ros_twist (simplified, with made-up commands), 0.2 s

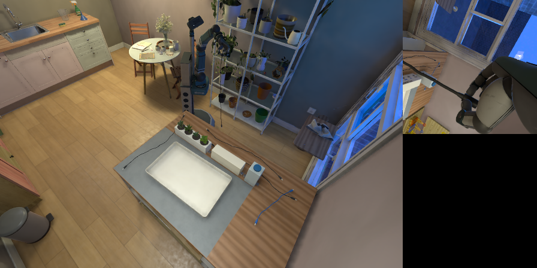R 276 -404 1435, -15 -89 -43, 99 -10 -13, 4, tips 17 30 107, 19 54 108, 7 45 63. Base. Camera 246 -1812 2159, -6 63 -77, 99 11 2

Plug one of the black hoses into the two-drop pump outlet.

twist: {linear: {x: 0.005, y: 0.003, z: 0.004}, angular: {x: 0.00, y: 0.00, z: 0.00}}
gripper: {position: 0.000}
thumb: {thumb_x: 0.000, thumb_y: 0.000, thumb_z: 0.000}
index: {index_x: 0.000, index_y: 0.000, index_z: 0.000}
middle: {middle_x: 0.000, middle_y: 0.000, middle_z: 0.000}
cmd_vel: {linear: {x: 0.170, y: -0.005}, angular: {z: -0.34}}
